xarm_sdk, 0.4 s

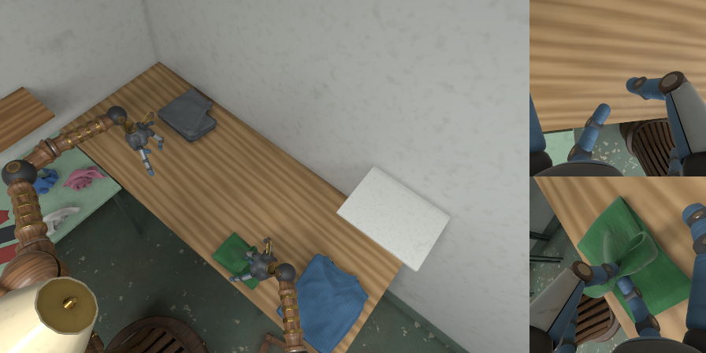R 667 -78 906, -1 64 -77, 2 -77 -64, 4, tips 0 -11 179, 115 0 177, -1 12 179, -116 0 177. L 723 606 1037, 26 -21 -94, 72 -61 34, 41, tips 0 30 179, 146 0 157, 0 -30 179, -146 0 157. Base. Camera 295 -377 2520, 40 29 -87, 66 -75 6
right.set_servo_cartesian([667.1, -77.5, 905.7, -140.0, -0.1, 1.4])
right.set_gripper_position(16)
right.move_thumb(0.0, -10.9, 178.8)
right.move_index(115.2, -0.2, 176.7)
right.move_middle(-1.0, 12.4, 179.4)
right.move_ring(-115.6, -0.1, 176.9)
left.set_servo_cartesian([722.6, 606.4, 1036.7, 160.3, -0.3, 49.9])
left.set_gripper_position(177)
left.move_thumb(0.0, 30.0, 179.0)
left.move_index(145.9, 0.0, 157.4)
left.move_middle(-0.4, -30.2, 179.3)
left.move_ring(-145.7, -0.1, 157.3)
base.move(0.0, 0.0, 0.0)

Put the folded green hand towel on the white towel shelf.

right.set_servo_cartesian([667.8, -108.0, 870.9, -135.4, -0.2, 1.5])
right.set_gripper_position(0)
right.move_thumb(0.0, 3.4, 170.2)
right.move_index(115.9, -0.2, 176.6)
right.move_middle(-0.4, -9.9, 165.6)
right.move_ring(-115.9, -0.1, 176.9)
left.set_servo_cartesian([722.7, 606.5, 1036.7, 160.3, -0.3, 49.9])
left.set_gripper_position(179)
left.move_thumb(0.0, 30.1, 179.0)
left.move_index(146.5, 0.0, 157.8)
left.move_middle(-0.5, -30.1, 179.3)
left.move_ring(-146.2, -0.1, 157.0)
base.move(0.1, 0.0, 0.0)
